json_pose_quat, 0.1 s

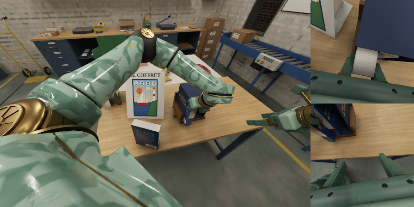R 583 -100 221, 27 50 -82, 88 -47 0, 80. L 522 152 168, 30 40 -86, 80 -60 0, 34. Base. Head 41 46. Camera 108 52 582, 53 46 -72, 65 -76 0
{"right": {"position": [0.583, -0.100, 0.221], "rotation": [0.151, -0.817, -0.494, -0.255], "gripper": 0.080}, "left": {"position": [0.522, 0.152, 0.168], "rotation": [0.116, -0.864, -0.432, -0.233], "gripper": 0.034}, "base": [0.000, 0.000, 0.000], "head": [0.708, 0.796]}

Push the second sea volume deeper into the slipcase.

{"right": {"position": [0.582, -0.100, 0.221], "rotation": [0.151, -0.817, -0.494, -0.256]}, "left": {"position": [0.518, 0.150, 0.169], "rotation": [0.117, -0.862, -0.435, -0.233], "gripper": 0.048}}
